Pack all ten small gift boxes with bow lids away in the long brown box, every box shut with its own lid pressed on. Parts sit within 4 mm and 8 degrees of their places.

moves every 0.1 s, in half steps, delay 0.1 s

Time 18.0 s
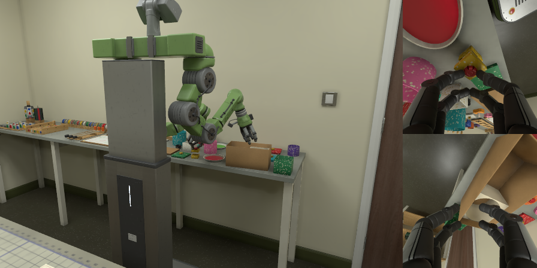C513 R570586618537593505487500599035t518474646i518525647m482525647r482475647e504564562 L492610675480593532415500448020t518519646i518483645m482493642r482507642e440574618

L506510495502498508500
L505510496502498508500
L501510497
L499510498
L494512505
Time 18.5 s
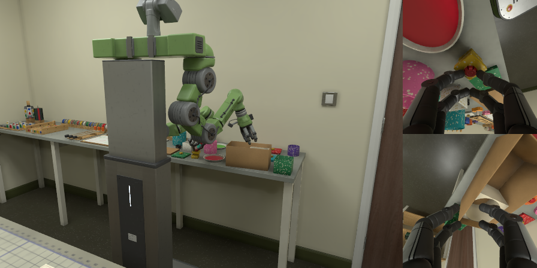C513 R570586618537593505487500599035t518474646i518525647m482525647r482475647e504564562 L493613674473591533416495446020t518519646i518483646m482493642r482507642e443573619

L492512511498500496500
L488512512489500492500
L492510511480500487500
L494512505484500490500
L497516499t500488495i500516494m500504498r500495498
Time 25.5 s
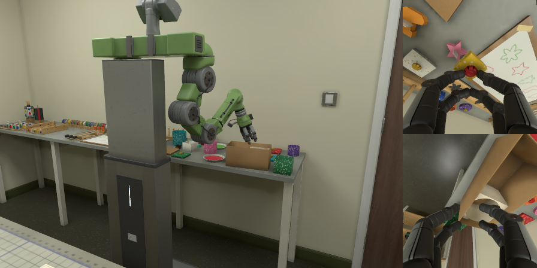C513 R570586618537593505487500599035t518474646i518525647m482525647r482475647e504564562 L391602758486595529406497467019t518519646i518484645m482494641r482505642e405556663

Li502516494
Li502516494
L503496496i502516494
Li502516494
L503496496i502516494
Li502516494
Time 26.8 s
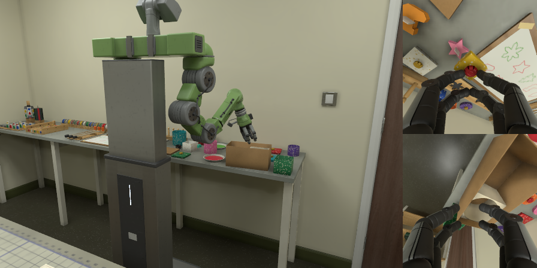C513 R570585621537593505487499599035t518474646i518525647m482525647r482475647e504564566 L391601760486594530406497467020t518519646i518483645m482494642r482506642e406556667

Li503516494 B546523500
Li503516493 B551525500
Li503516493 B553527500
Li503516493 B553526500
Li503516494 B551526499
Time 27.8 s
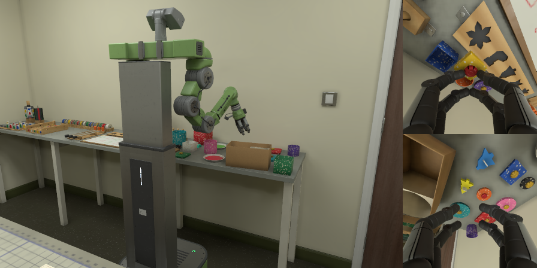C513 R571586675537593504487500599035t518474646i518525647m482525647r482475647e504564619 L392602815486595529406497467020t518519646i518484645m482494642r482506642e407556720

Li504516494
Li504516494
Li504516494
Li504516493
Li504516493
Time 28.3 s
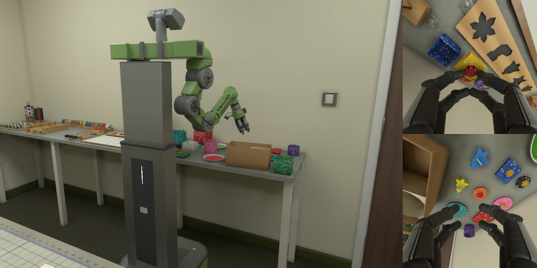C513 R571585677537593505487500599035t518474646i518525647m482525647r482475647e505564622 L393601817486594530406497467020t518519646i518484645m482494642r482506642e407556723

Li504517493
Li504516493
Lt499488496i504516494
Li504516493
Li504516494
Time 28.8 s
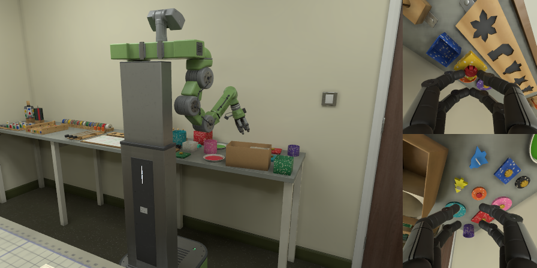C513 R571586679537593505487500599035t518474646i518525647m482525647r482475647e505564623 L393602819486595529406497467020t518519646i518484645m482494642r482506642e407556724

Li505516494
Li504516494
Li504516494
Li504516494
Li504516494
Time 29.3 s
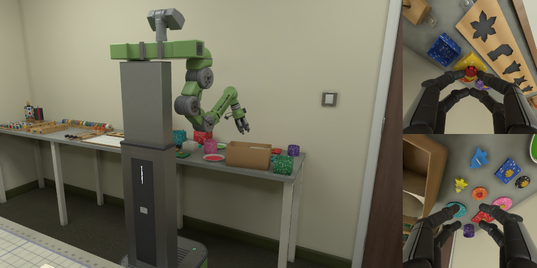C513 R571586679537593505487500599035t518474646i518525647m482525647r482475647e505564623 L393602818486595530406497467020t517519646i518484645m482494642r482506642e407556724

Li504516494
L508500498i504516494
L523502502i504516493
L546508509501498497500i504516493
L569514513i504516494
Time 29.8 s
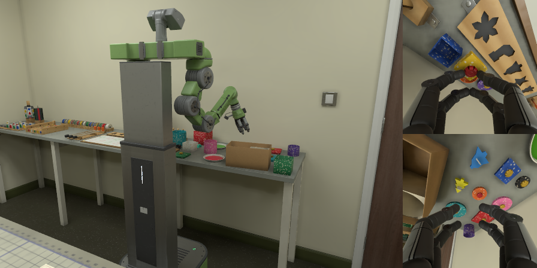C513 R571586678537593505487500599035t518474646i518525647m482525647r482475647e505564623 L395602819487595530406497467020t517519646i518484645m482494642r482506642e408556724

L568516512501498497500i504516494
L553508508i504516494
L530510503501498497500t501487495i504518492m500506497r500494497
L512510501t501488496i504516494m500504499r500496498
L501516497i504516494
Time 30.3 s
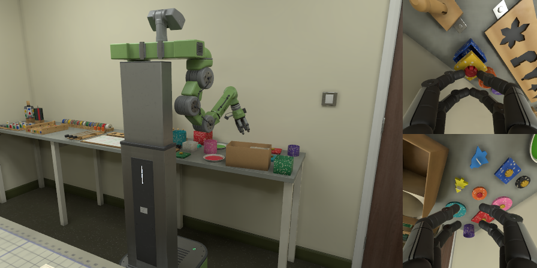C513 R571586679537593505487500599035t518474646i518525647m482525647r482475647e505564623 L409606822488595530406499465020t518519646i518484645m482494642r482506642e414554726

L500524496t500488496i504516494
L498528496i504516493m500504498
L499528498i504517493
L501522497i504517493
L501514497i504516493
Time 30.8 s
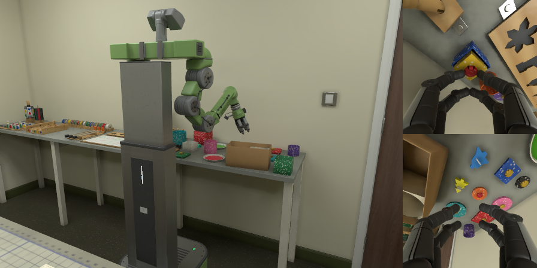C513 R571586678537593505487500599035t518474646i518525647m482525647r482475647e505564623 L409613822488595530406499465020t518519646i518484645m482494642r482506642e414555726

L501506497i504516493
Li504516493
Li504516494
Li504516494
Li503515494
R499506507500502500500 Lt500494498i502508497m500502499r500498499
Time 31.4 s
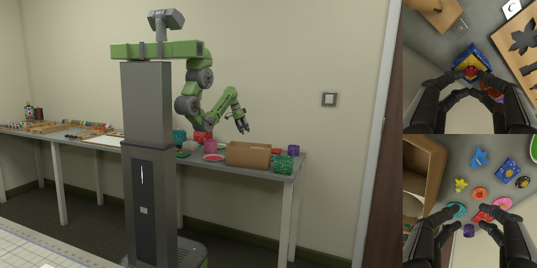C513 R571586678537593505487500599035t518474646i518525647m482525647r482475647e505564623 L409615822488595530406500465020t518519646i518484645m482494642r482506642e414556726

R496516520500504500500 L499494498t500501500i500501500m500499500r500501500
R490538545500508500500 Li500499500
R486562571500514500500 Lt500501500i500499500m500498500r500502500
R484574590502518499500 L501498497t500502500i500498500m500498500r500502500
R484578595502520499500 Lt500503500i500497500m500497500r500503500
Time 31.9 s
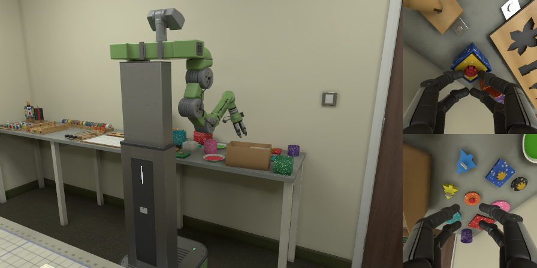C513 R569595690537593501495501600035t518474646i518525647m482525647r482475647e507566628 L409615822488595530406500465024t518522647i518482645m482492642r482508642e414556726

R484566581502516499500 Lm500497500r500503500
R489544554503510501500 Lt500500499m500491502r500509502
R493522526 L498494496t500499500i500498501m500490504r500510504
R496506506502502499500 L499492494i500498501m500490503r500510503
R499500498502500499500 L500482496m500494502r500506502
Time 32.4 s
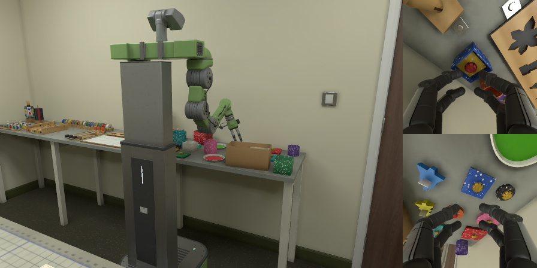C513 R566608706537593497506500600035t518474646i518525647m482525647r482475647e511570639 L409614822488595530406500465029t518523647i518478646m482482645r482518645e414556726

L501472497m500496501r500504501
L505448493i500499500
L513422485501502502500
L529412468503504501500
L549422445503506501500
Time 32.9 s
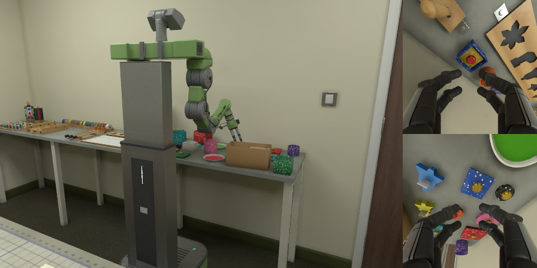C513 R566608706538593498506500600035t518474646i518525647m482525647r482475647e511570639 L410602820488594531406499466030t518523647i518477646m482477646r482523646e414555725

L564448427503508501500
L573472420505508502500
L563490432503506501500
L544498452503506501500
L524500475
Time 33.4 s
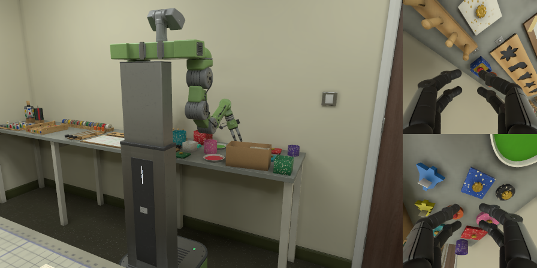C513 R566608705538593498506500600035t518474646i518525647m482525647r482475647e511570639 L426592804489593536404500472030t518523647i518477646m482477646r482523646e420563712

hold
hold
hold
R499500498
R496508506
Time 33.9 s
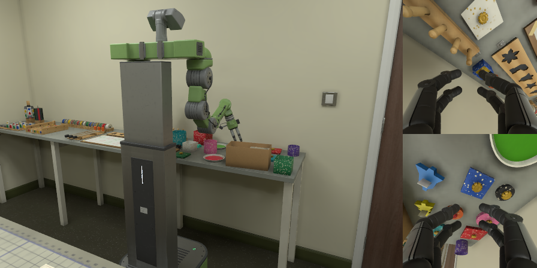C513 R566608706538593498506500600035t518474646i518525647m482525647r482475647e511570639 L428593802490593536404500473030t518523647i518477646m482477646r482523646e421565709

R492520515
R487536520
R485546520
R489542514
R497530504
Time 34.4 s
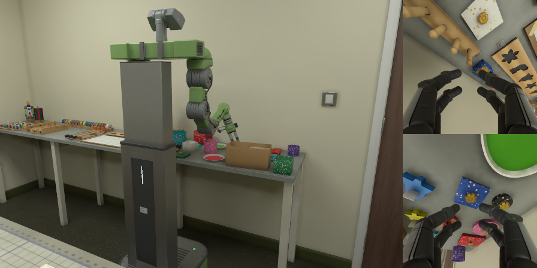C513 R564616710538593498506500600035t518474646i518525647m482525647r482475647e510572641 L428593802490593536404500473030t518523647i518477646m482477646r482523646e421565709

R499522498
R500516496
hold
R501502497
hold
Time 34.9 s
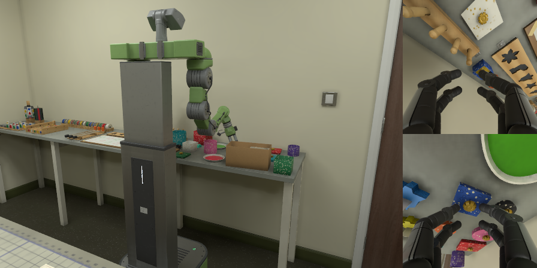C513 R564621710538593498506500600035t518474646i518525646m482525647r482475647e510573641 L428592802490593536404500473030t518523647i518477646m482477646r482523646e421565709

Ri500501500
R499500498t500502500i500498500m500497500r500503500
Rt500508500i500492500m500492500r500508500
R499498498t500512500i500489500m500489500r500511500
Rt500508497i500488496m500488496r500512496
Rt500515493i500477490m500478490r500522490
Rt500513494i500479491m500484492r500516492
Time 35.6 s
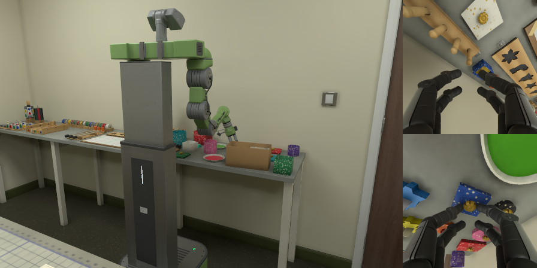C513 R563621710537593498506500600022t518481647i518519647m482515646r482485646e510573641 L428592802490593536404500473030t518523647i518477646m482477646r482523646e421565709

Rt500512496i500483494m500492497r500508497
Rm500495499r500505499
R501496497
R499484498
R497466504
R486438518
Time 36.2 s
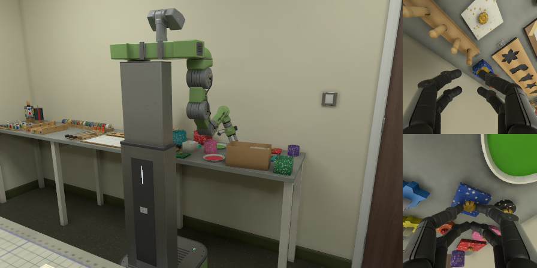C513 R564620710537593498506500600021t518482646i518518646m482506642r482494643e510573641 L428592802490593536404500473030t518523647i518477646m482477646r482523646e421565709

R475412535
R459400558500498500500t500514495i500481493m500493497r500507497
R448400576t500516493i500477490m500489494r500511494
R441414584498496501500t500515494i500479491m500491495r500509495
R443432579t500512496i500483494m500495498r500505498e491438573 Le501502502
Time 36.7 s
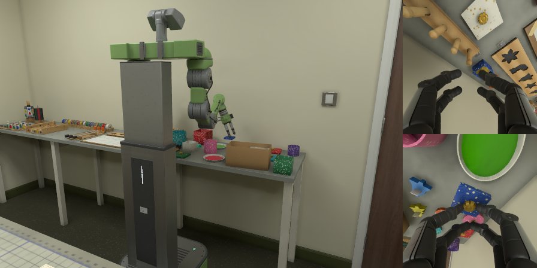C513 R556599722538593499505500600020t518482646i518518646m482506642r482494642e510564652 L428592802490593536404500473030t518523647i518477646m482477646r482523646e421565709

R457460558
R473482535
R489494514503498501500t500513495i500480492m500493496r500507496
R498498501t500512495i500482493m500495497r500505497
hold
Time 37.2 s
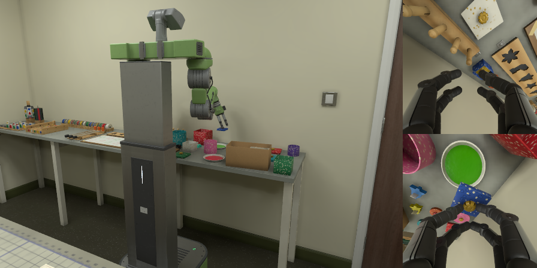C513 R546589736538593498503500600020t518482646i518518646m482506642r482494642e509554665 L428593802490593536404500473030t518523647i518477646m482477646r482523646e421565709

Rm500495498r500505498
hold
hold
B496501500
B484503500
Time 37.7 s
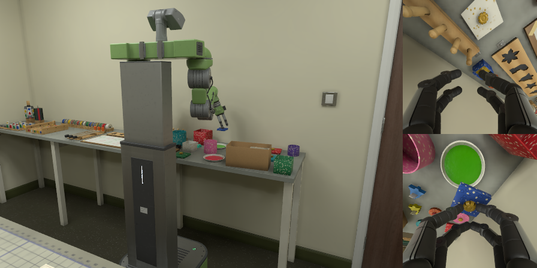C513 R546589736537593499503500600020t518482646i518518646m482506642r482494642e508554664 L428593802490593536404500473030t518523647i518477646m482477646r482523646e421565709

L499496494 B468505500
B455507500
B451508500
B457507500
B471504500
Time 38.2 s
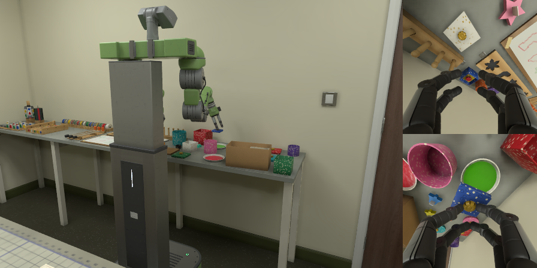C513 R534588720538593500503499600020t518482646i518518646m482506642r482494642e498555650 L416592785490593536404500473030t518523647i518477646m482477646r482523646e411565695

B488502500
B499504500
B503509500
B502516500
B500523500
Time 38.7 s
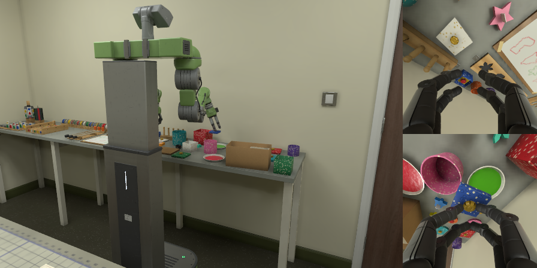C513 R531590719537593499503500600020t518482646i518518646m482506642r482494642e493554646 L413593784489593536404499473030t518523647i518477646m482477646r482523646e405565691

B499530500
B499536501
B499541501
B500546500
B500551499
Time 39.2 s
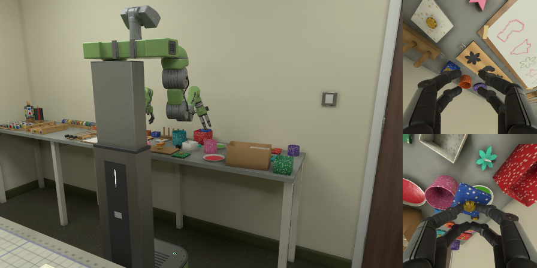C513 R513589725537593500502500600020t518482646i518518646m482506642r482494642e478555653 L395592791490593536404500473030t518523647i518477646m482477646r482523646e390565698

B501555500
B500558501
B500561501
B499564500
B500565500
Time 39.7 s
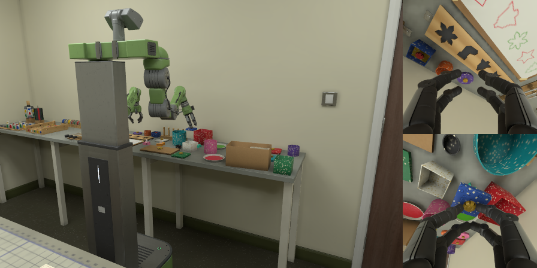C513 R487589740537593499502500600020t518482646i518518646m482506642r482494642e452555666 L368592805490593536404500473030t518523647i518477646m482477646r482523646e365565711

B500566500
B500566500
B500566500
B500565500
B500563500
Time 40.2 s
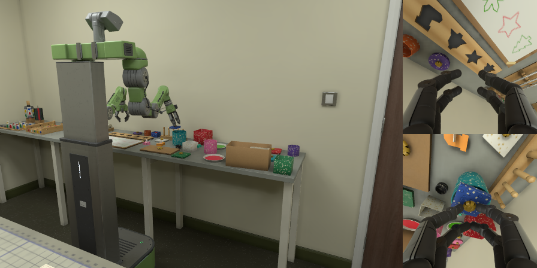C513 R456589756537593499502500600020t518482646i518518646m482506642r482494642e422554683 L337593822490593536404500473030t518523647i518477646m482477646r482523646e334565728

B500561500
B500558501
B500554501
B500549500
B500545500
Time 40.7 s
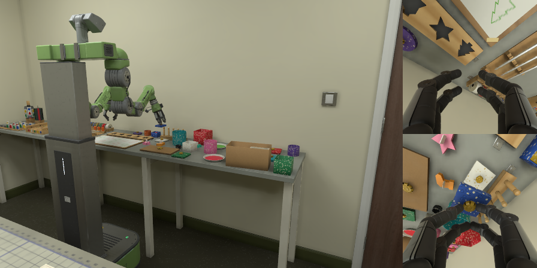C513 R428589771537593499502500600020t518482646i518518646m482506642r482494642e394555697 L310593836490593536404500472030t518523647i518477646m482477646r482523646e306565742

B500539500
B500534500
B500528500
B500522500
B500515500
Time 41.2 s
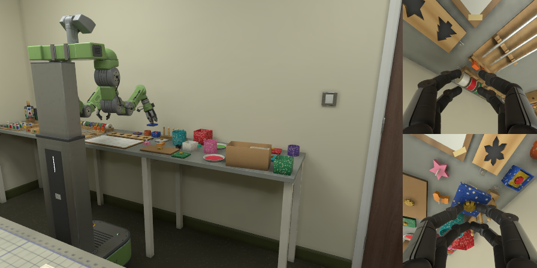C513 R412589779537593499502500600020t518482646i518518646m482506642r482494642e376555706 L293593844490593536404500472030t518523647i518477646m482477646r482523646e288565751

B500508500
B503505500
B511508500
B522516500
B528521500
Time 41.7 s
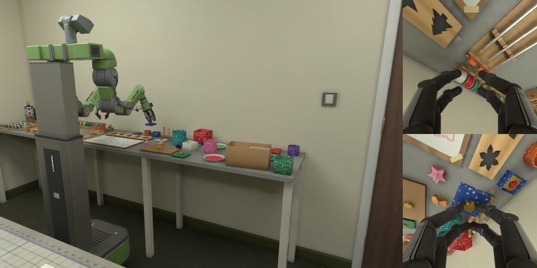C513 R409589782537593500502499600020t518482646i518518646m482506642r482494642e372555710 L291591848489592537404500473030t518523647i518477646m482477646r482523646e284565755

B524519500
B513510500
hold
hold
hold
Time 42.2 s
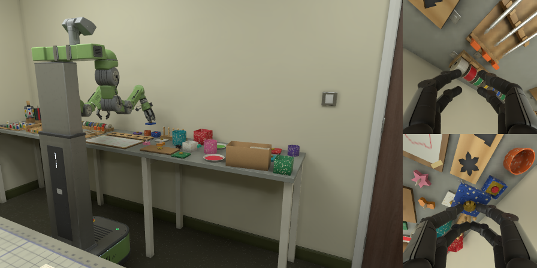C513 R406590796538593499502501600020t518482646i518518646m482506642r482494642e370555722 L288594861490593535404500472030t518523647i518477646m482477646r482523646e282565767

hold
hold
hold
hold
hold
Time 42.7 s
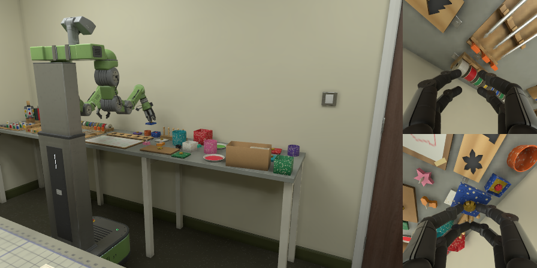C513 R407589794537593499502500600020t518482646i518518646m482506642r482494642e370554722 L289593859489593536404500472030t518523647i518477646m482477646r482523646e283565766

hold
hold
R505506511
R508518536500498500500
R513532565500496500500
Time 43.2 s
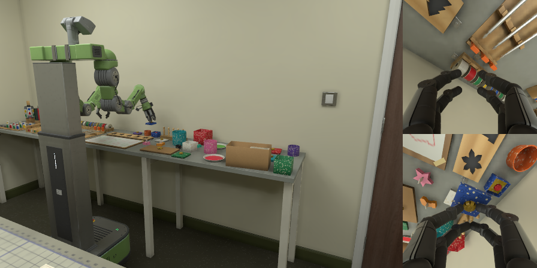C513 R408590795537593500502500600020t518482646i518518646m482506642r482494642e370554722 L289592858490593536404500472030t518523647i518477646m482477646r482523646e282565766

R514540580503494501500t500514495i500478491m500491496r500509496
R512534567503494501500t500517493i500474489m500488494r500513494
R510522544t500519491i500471486m500484491r500516491
R505508520t500522489i500468483m500481489r500518489
Rt500524488i500465481m500478487r500521487
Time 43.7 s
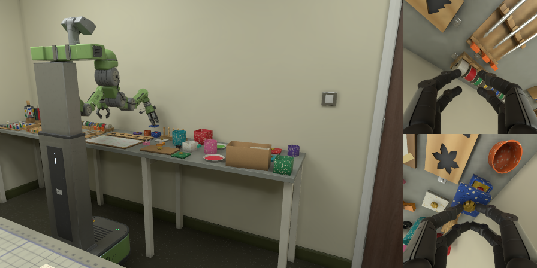C513 R411598812537593500499500600020t518482646i518518646m482506642r482495642e373550735 L289593859490593536404500472030t518523647i518477646m482477646r482523646e282565766

Rt500523489i500467482m500480488r500519488
Rt500516493i500475488m500489494r500511494
Rt500510496i500482493m500496498r500504498
hold
Rt500511496
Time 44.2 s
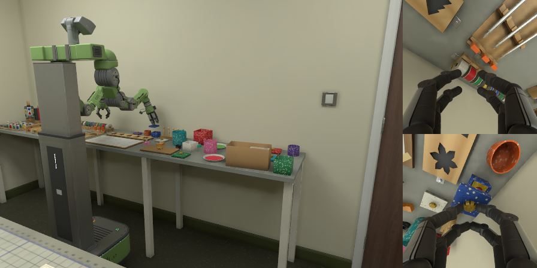C513 R411598812537593501498499600020t518482646i518518646m482506642r482494642e373550735 L289593859490593536404500472030t518523647i518477646m482477646r482523646e282565766

R501498497t500512496i500483493
hold
hold
hold
R503506505503498496500
R504516513505498491500
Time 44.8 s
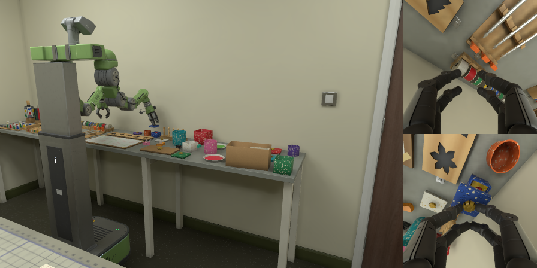C513 R411598812537593502498499600020t518481646i518518646m482506642r482494642e373550735 L289593859490593536404500472030t518523647i518477646m482477646r482523646e282565766

R504530518506498488500
R502540519506498488500
R502536513t500514495i500481492m500493497r500507497
R501526502t500516494i500477490m500489495r500511495
R501516497t500519492i500474488m500486493r500514493
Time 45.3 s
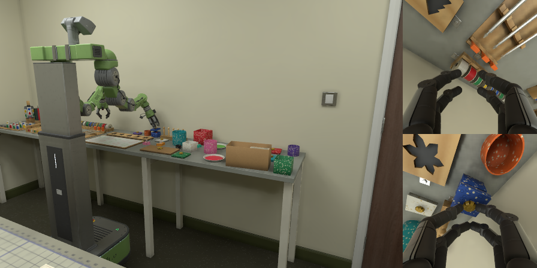C513 R412607817544590505497496600020t518482646i518518646m482506642r482494642e372552737 L289593859490593536404500472030t518523647i518477646m482477646r482523646e282565766

R503512496502500499500t500512496i500482493m500494498r500506498
R508510498i500483493m500495498r500505498
R513512500501500502500
R514510502498500510500
R511510499495500518500
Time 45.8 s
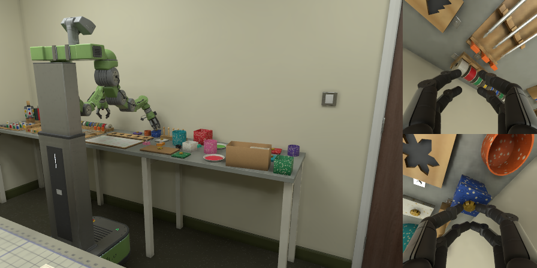C513 R414610817544590505497496600020t518481647i518518646m482506643r482494643e372552737 L289592859490593536404500472030t518523647i518477646m482477646r482523646e282565766

R505510497495500513500
R500514496 L501498497
R496518495
R496524495t500514494i500481492m500493496r500507496
R497524495t500516493i500477490m500489494r500511494
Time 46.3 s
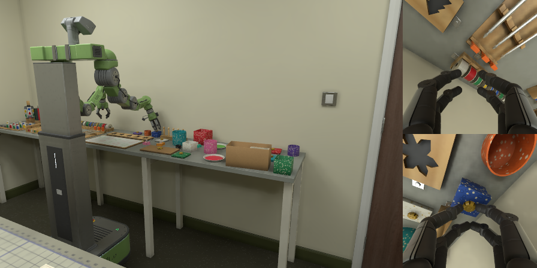C513 R414613818537593503497498600020t518482646i518518646m482506643r482494642e375549740 L289592859490593536404500473030t518523647i518477646m482477646r482523646e282565766

Rt501519492i500473488m500486492r500514492
Rt501521491i500470485m500483490r500517490
Rt501524489i500467482m500480488r500520488
Rt501526488i500464480m500477486r500523486
R499510494
R499492494
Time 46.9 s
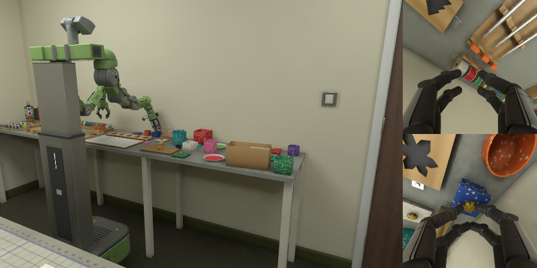C513 R414613818537593503497498600019t518482645i518517646m482505642r482495642e376548741 L289592858490593536404500473030t518523647i518477646m482477646r482523646e283565766

R497460495
R498422496502500499500
R499396494t500523490i500467483m500481489r500519489
R503390488t500525487i500464480m500478486r500522486
R515396475
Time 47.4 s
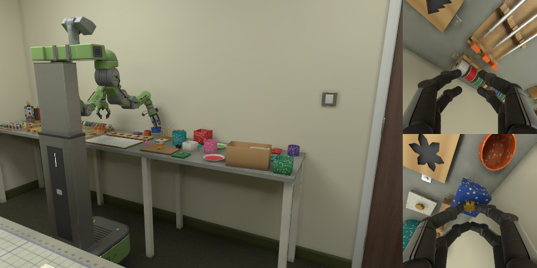C513 R414601818536593503497498600019t519482646i518518646m482505642r482495642e375547740 L289593859490593536404500472030t518523647i518477646m482477646r482523646e282565766

R529408459500502500500
R548436435498504501500t500525488e519492466 Le502500504
R562460412498506501500
R572480397
R578492389499506498500
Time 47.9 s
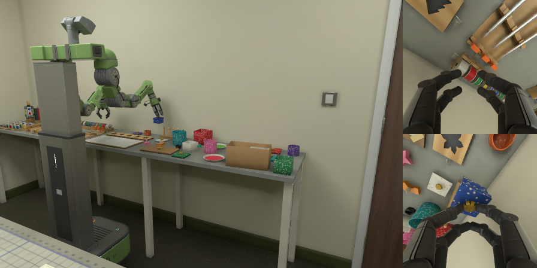C513 R423581805536593503499497600019t519483645i518518646m482505642r482495641e379545732 L289593859490593536404500473030t518523647i518477646m482477646r482523646e282565766

R579498387499506498500
R579500387497506499500
R580498389498506501500
R578498389498506501500
R577500388497506499500
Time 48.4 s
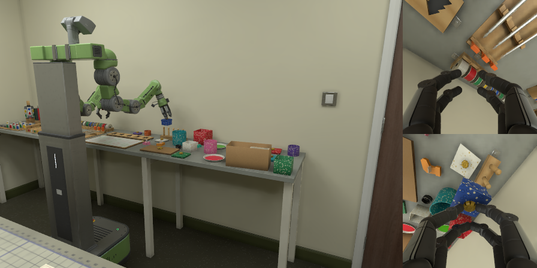C513 R443580777537593502503497600019t519483645i518518646m482505642r482495641e385553715 L289592859490593536404500472030t518523647i518477646m482477646r482523646e282565766

R577500388497506499500t499525488i501464480e520506448 Le501500502
R577498388499506498500i501464480
R578498389500506500500t500523490i502467483m500481489r500519489
R578504389500506500500t500519492i502472487m500486493r500514493
R576510390499506498500t500516494i502475490m500489495r500511495
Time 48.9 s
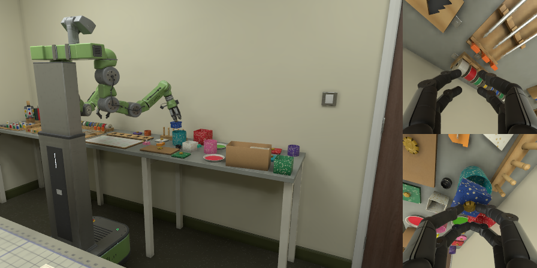C513 R463580748537593500507497600019t518483646i518518646m482505642r482495642e390556701 L289592859490593536404500473030t518523647i518477646m482477646r482523646e282565766

R574522391497506499500t500511496i502483494m500496499r500504499
R571534395t500513495i502481492m500494497r500506497
R563544405500504500500t500516494i502477490m500490495r500510495
R555544420499504498500t500519492i502473487m500486492r500514492
R538532444t500521490i502470485m500483490r500517490
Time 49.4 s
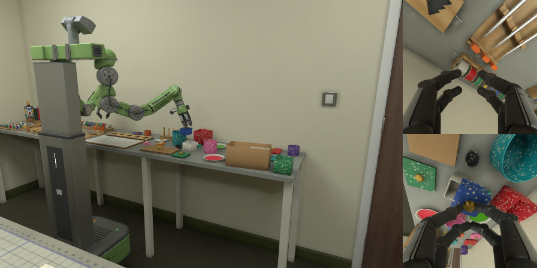C513 R483587721536593498512498599020t518482646i518518646m482506642r482494642e397560691 L289592859490593536404500473030t518523647i518477646m482477646r482523646e282565766

R521520465499502498500t500523489i502467482m500480488r500520488
R508508485t500526487i502464480m500477486r500523486
Rt500520491i502471485m500484491r500515491
Rt500513495i502480492m500493497r500507497
Rt500511496i502483493m500496498r500504498
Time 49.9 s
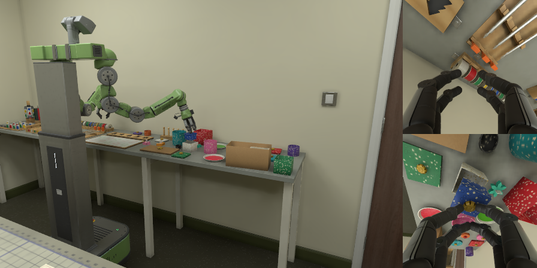C513 R489593713536593497513498599019t518482646i518518646m482505642r482495642e399561688 L289592859489593536404500472030t518523647i518477646m482477646r482523646e282565766

Ri503483493
Ri503483494
R497498499i503483494
Ri503483494
Ri503482493
